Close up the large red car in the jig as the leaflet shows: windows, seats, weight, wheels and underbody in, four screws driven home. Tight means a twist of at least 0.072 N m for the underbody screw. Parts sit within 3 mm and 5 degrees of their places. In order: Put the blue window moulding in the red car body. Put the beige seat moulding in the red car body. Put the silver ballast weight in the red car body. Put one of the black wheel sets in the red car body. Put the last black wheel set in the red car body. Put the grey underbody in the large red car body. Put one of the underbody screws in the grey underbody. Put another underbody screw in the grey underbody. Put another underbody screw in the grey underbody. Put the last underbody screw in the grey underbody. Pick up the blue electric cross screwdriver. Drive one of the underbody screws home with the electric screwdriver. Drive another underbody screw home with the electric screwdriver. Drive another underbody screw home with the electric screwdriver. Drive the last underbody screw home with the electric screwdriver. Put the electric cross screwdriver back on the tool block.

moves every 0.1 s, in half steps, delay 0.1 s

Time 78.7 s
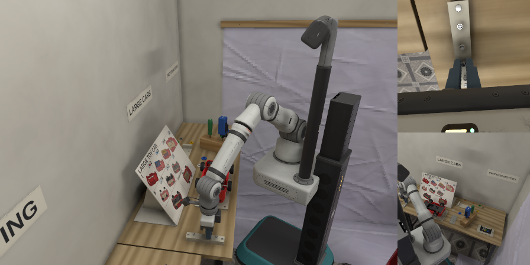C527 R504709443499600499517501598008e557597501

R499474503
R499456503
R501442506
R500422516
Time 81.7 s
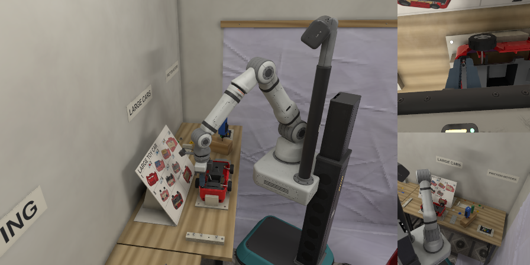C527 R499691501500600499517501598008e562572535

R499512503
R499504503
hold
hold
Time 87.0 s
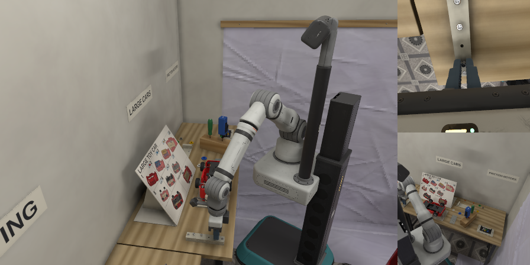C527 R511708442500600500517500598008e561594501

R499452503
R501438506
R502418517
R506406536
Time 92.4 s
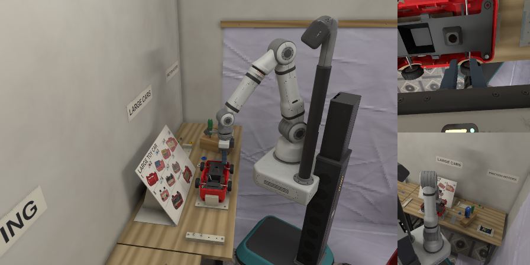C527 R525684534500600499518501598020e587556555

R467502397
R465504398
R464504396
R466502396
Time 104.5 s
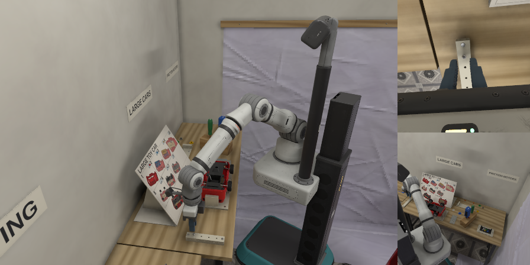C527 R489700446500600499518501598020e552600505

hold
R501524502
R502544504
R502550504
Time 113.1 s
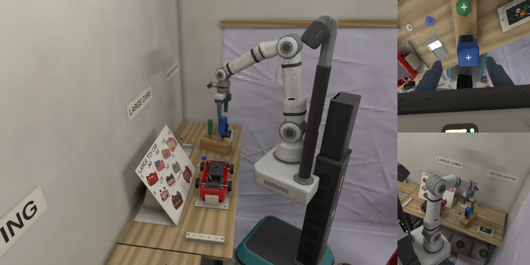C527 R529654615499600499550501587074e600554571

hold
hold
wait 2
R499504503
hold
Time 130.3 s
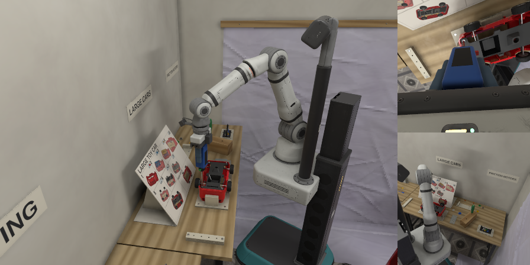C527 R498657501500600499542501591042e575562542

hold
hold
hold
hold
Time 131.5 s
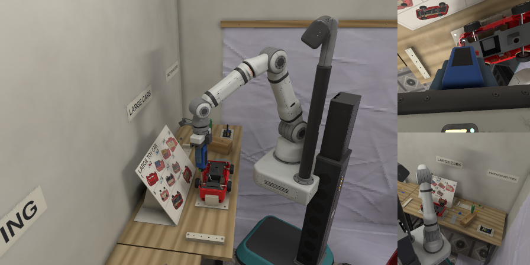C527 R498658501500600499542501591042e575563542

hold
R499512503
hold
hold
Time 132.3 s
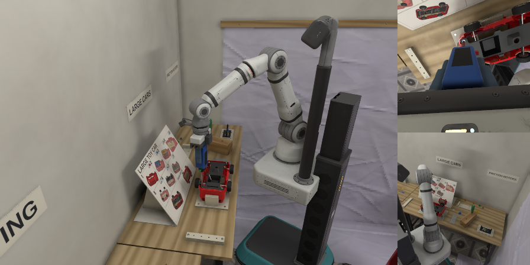C527 R498658501500600499542501591042e575563542

hold
R501512502
hold
hold
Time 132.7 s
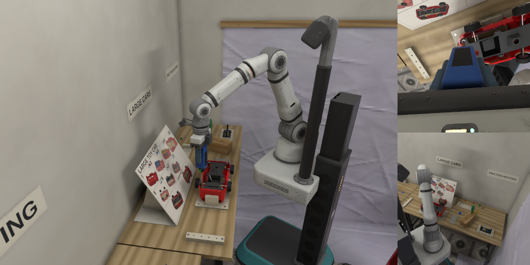C527 R498658501500600499541501591042e575563542

hold
R499512503
hold
hold
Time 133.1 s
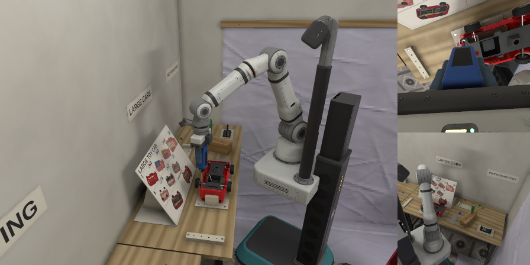C527 R498658501500600499541501591042e575563542

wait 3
R502506504
R502502504500502500500
R502502504500494500500
R499500503500486500500
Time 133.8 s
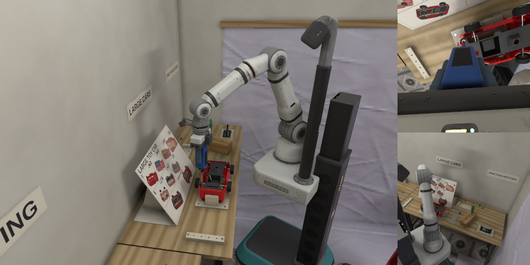C527 R498658501500600499541501591042e575563542

R499494503500488500500
R499486503
R504468503500498500500
R513456502
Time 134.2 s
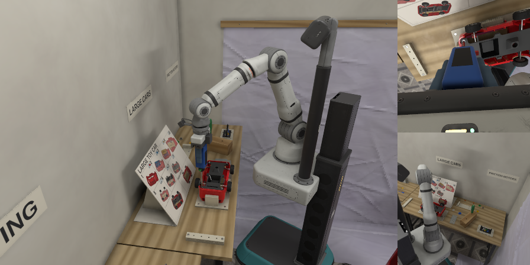C527 R498657501500600499535501594042e576562542

R535464497
R561480492
R580492488
R585498488
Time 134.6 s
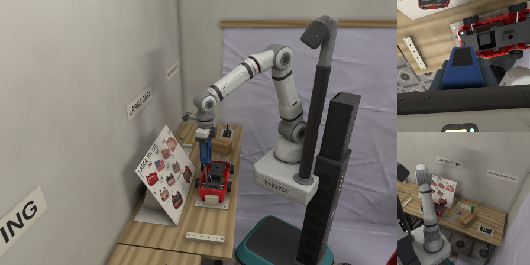C527 R505650500500600499534501594042e582559544

R573502492
R553504494
R529506498
R510510501
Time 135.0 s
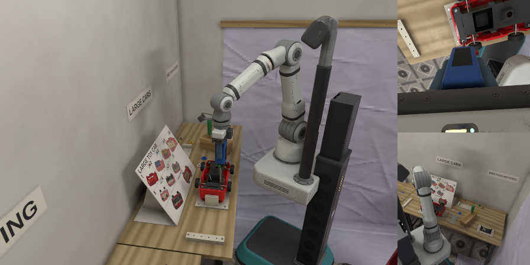C527 R520650497500600499534501594042e592556547

R500508504
hold
hold
hold
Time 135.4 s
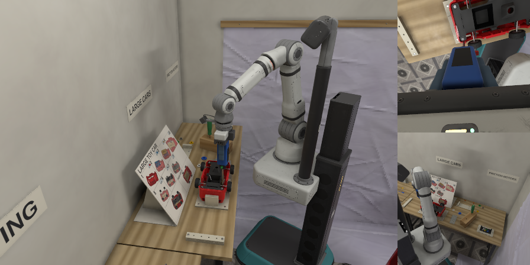C527 R521652497500600499534501594042e593556547

R498508501
R497516499
R497518499
R498516501
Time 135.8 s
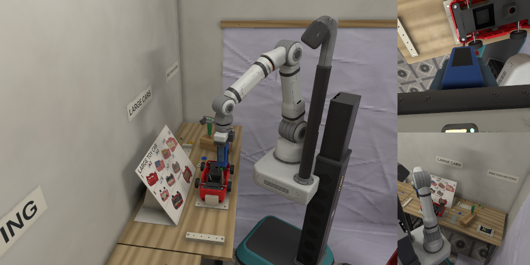C527 R520654496500600499534501594042e591557546

R500516504
R500516504
R500514504
R499510503
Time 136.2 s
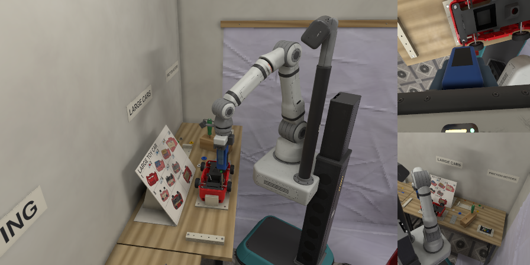C527 R520657496500600499534501594042e590557546

hold
R499512503
hold
hold
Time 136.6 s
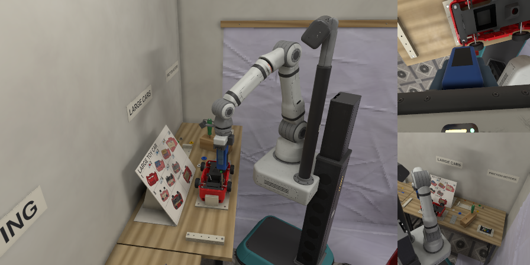C527 R520657496500600499534501594042e590557545

hold
hold
hold
hold
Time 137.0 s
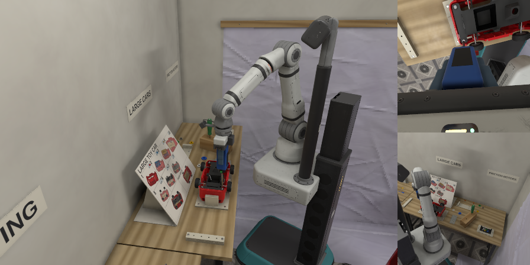C527 R520657496500600499534501594042e590557545

hold
hold
R502512504
hold
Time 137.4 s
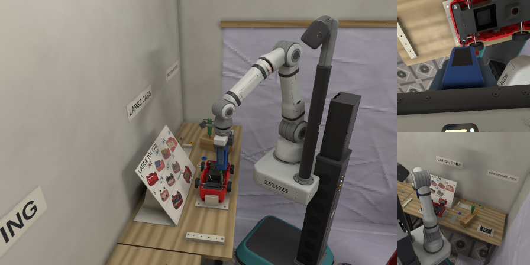C527 R520657496500600499534501594042e590557545

R499512503
R499512503
hold
hold
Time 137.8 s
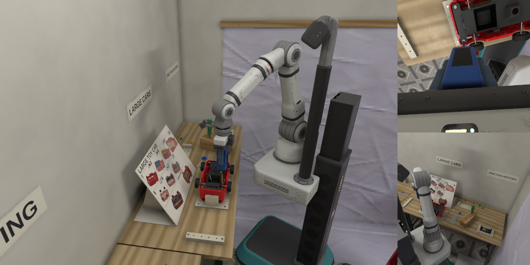C527 R520657496500600499534501594042e590557545

hold
hold
hold
hold
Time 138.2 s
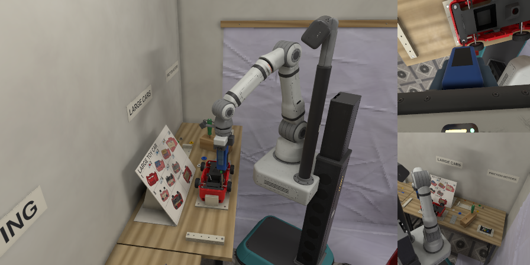C527 R520658496500600499534501594042e590557545

hold
R499512503
hold
hold
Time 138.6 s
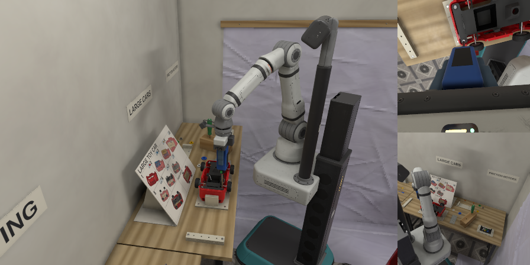C527 R520658496500600499534501594042e590557545

hold
R502512504
hold
hold
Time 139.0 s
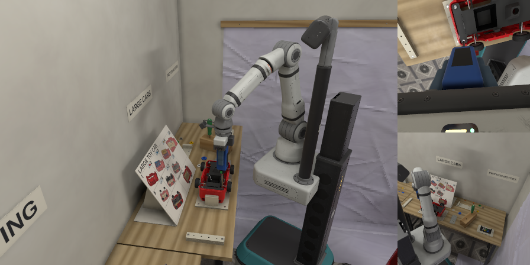C527 R520658496500600499534501594042e590557545

R499512503
hold
hold
hold
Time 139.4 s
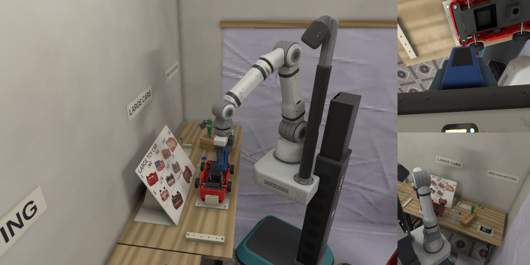C527 R520658496500600499534501594042e590557545

hold
hold
hold
hold
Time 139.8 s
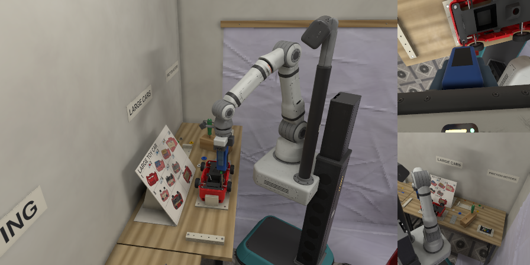C527 R520658496500600499534501594042e590557545

hold
R499512503
hold
hold
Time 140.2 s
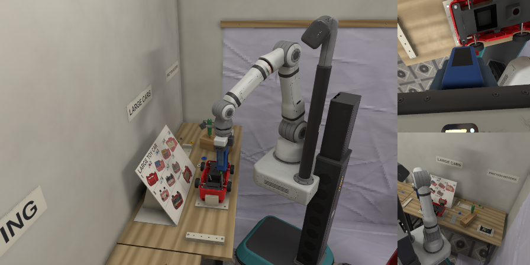C527 R520658496500600499533501594042e590557545

hold
hold
hold
hold
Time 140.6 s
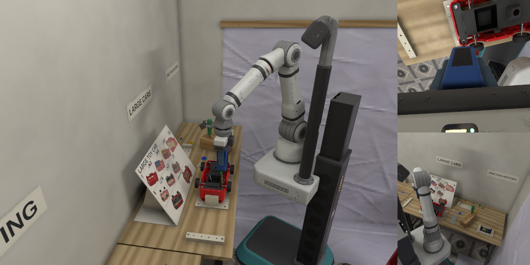C527 R520658496500600499533501594042e590557545

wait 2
R502508504
R502502504499502498500
R502502504499494498500
R501500502499486498500
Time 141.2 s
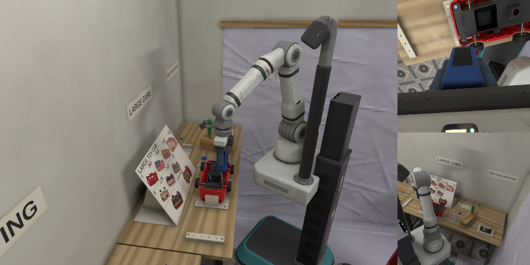C527 R520658496500600499533501595042e590557545

R501494502499486498500
R500486504
R500466509
R503454519
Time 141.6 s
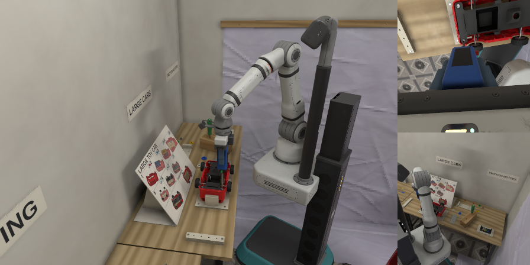C527 R520656496501600499526501597042e590557546

R508464548
R514482581
R520496603
R521498609
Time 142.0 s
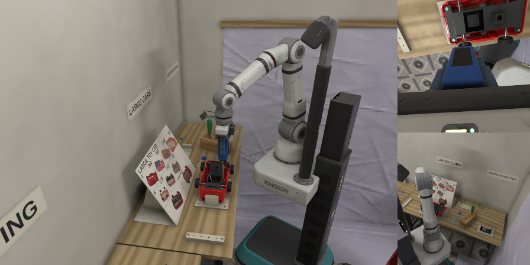C527 R522650507501600498526501597042e596555551

R522500611
R520500612
R520500612
R518500609
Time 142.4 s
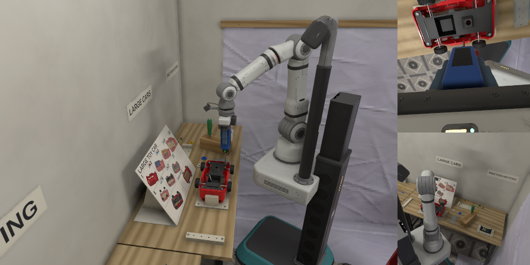C527 R527650530501600498526502597042e606553559

R517500593
R513502575
R509508545
R503512521
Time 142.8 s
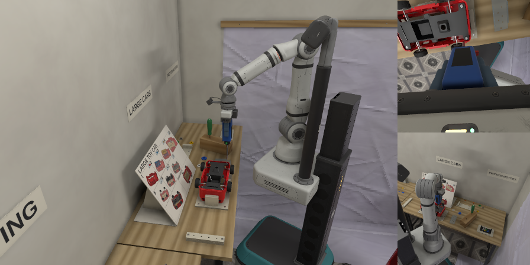C527 R530650547500600499526501597042e614552562

R499510507
hold
hold
R500500504
hold
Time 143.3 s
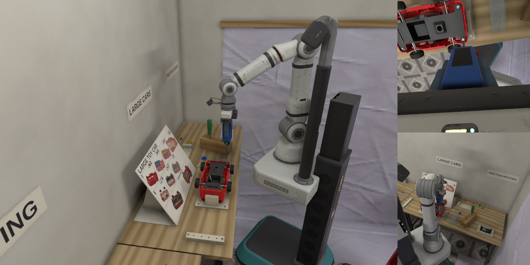C527 R530652548501600499526501597042e613552562

hold
R501508502
R500516500
R500520500
R500518500
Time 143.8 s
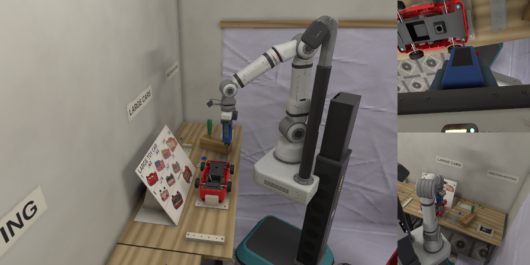C527 R530654547500600499526501597042e613553562

R501516502
R502514504
R500514504
R499512503
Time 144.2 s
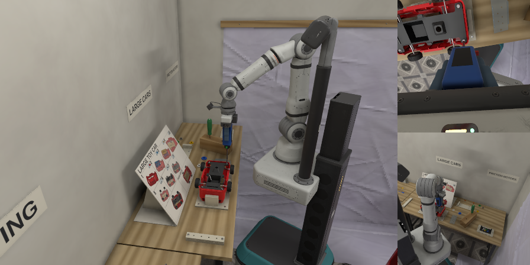C527 R530657547500600499526501597042e611553561

hold
hold
hold
hold
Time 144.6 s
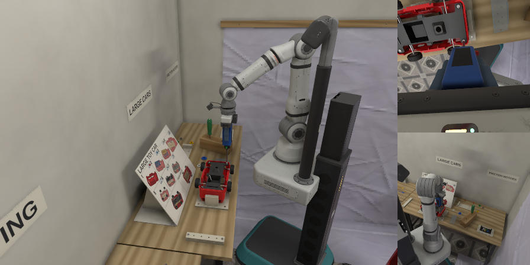C527 R530657547500600499526501597042e610553561

hold
R500512504
hold
hold
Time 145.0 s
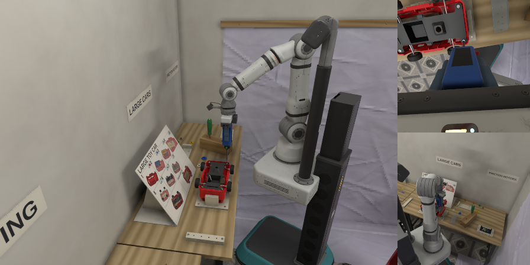C527 R530657547500600499526501597042e610553561

hold
R499512503
hold
hold
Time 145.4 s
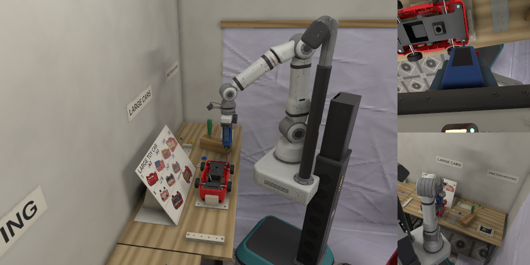C527 R530657547500600499526501597042e610553561

hold
R502512504
hold
hold
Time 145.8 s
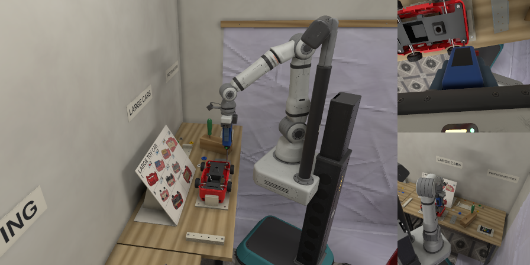C527 R530658547500600499526501597042e611553561

R499512503
hold
hold
hold
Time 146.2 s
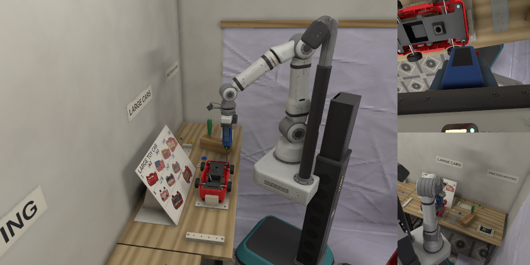C527 R530658547500600499526501597042e610553561

hold
hold
hold
R500512504
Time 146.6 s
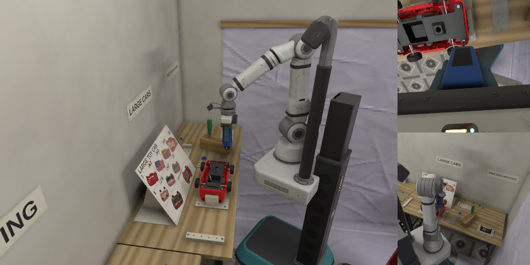C527 R530658547500600499526501597042e610553561

hold
hold
R499512503
hold
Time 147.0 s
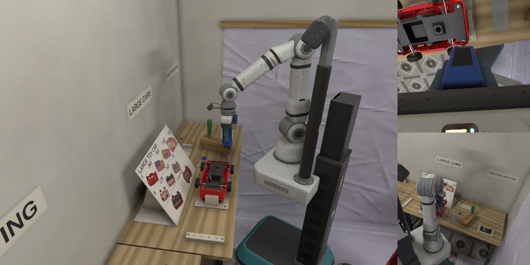C527 R530658547500600499526501597042e610553561

hold
hold
hold
hold
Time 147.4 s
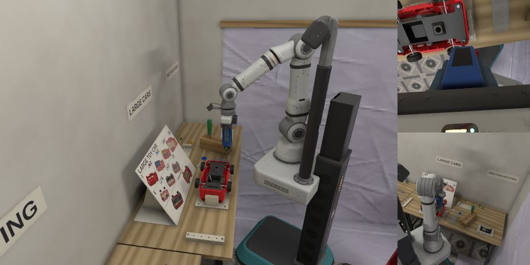C527 R530658547500600499526501597042e610553561

hold
R502510504
hold
R499512503
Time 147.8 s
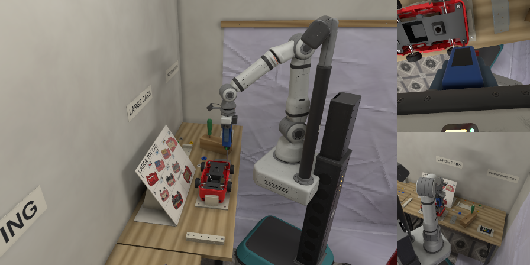C527 R530658547500600499525501597042e610553561

R499512503
hold
hold
hold
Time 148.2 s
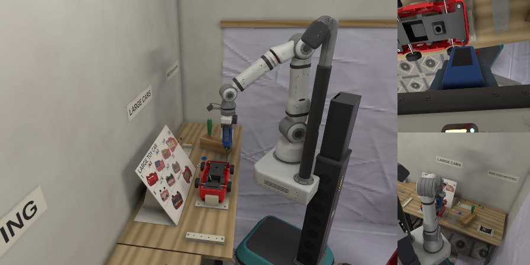C527 R530658547500600499524501597042e610553561

hold
hold
hold
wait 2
R500508504
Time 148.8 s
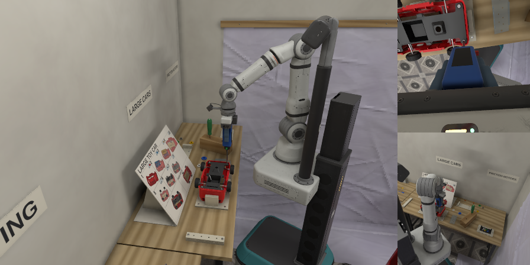C527 R530658547501600499525501597042e610553561

R500502504500502500500
R500502504500494500500
R500500504500486500500
R500494504500488500500
R499486503500494500500
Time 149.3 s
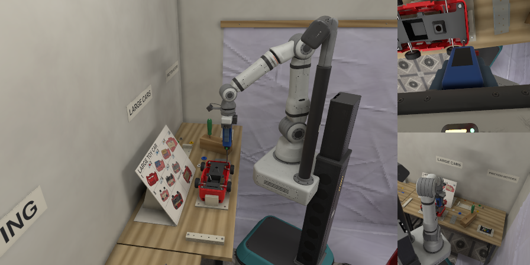C527 R530658547500600499520501598042e610553561

R500466504
R500450509
R501452531500502500500
R499466557500506500500
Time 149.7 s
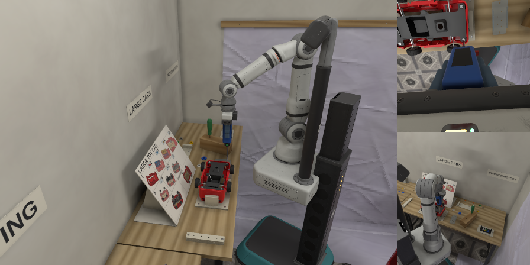C527 R530652548500600499517501598042e614553562

R498484585500512500500
R499494603500516500500
R500500614500516500500
R498502615502518499500
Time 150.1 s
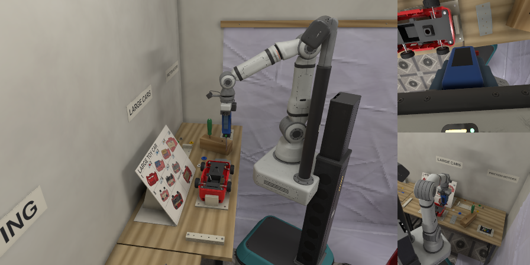C527 R530647562500600499524501597042e616553562

R498504615502518499500
R500504614502518499500
R501502615500518500500
R500502614503516501500
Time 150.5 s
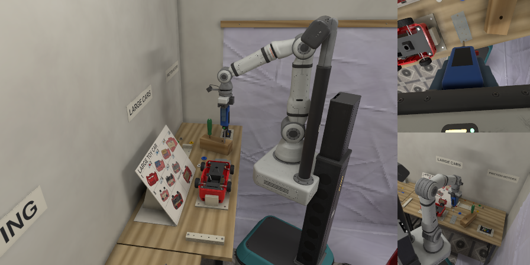C527 R530647588501600499538501593042e611553563

R498502610503516501500
R499504603502516499500
R498510585500512500500
R499520562500506500500
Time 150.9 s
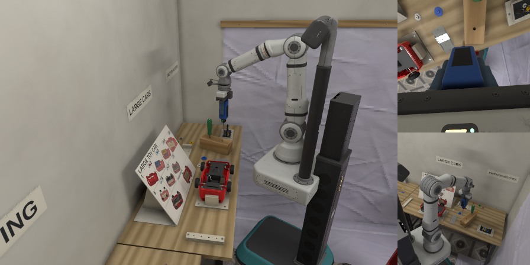C527 R530647607500600499547500588042e605553567

R498532535
R501538518
R500536509
R500528504
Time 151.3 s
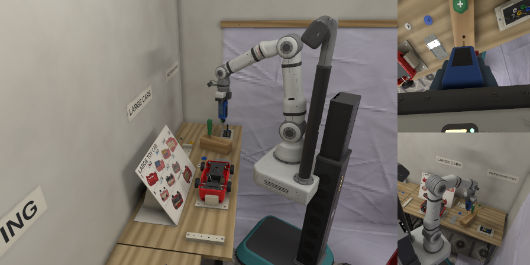C527 R530653616500600499549500587042e600554571

R499516503
hold
hold
hold
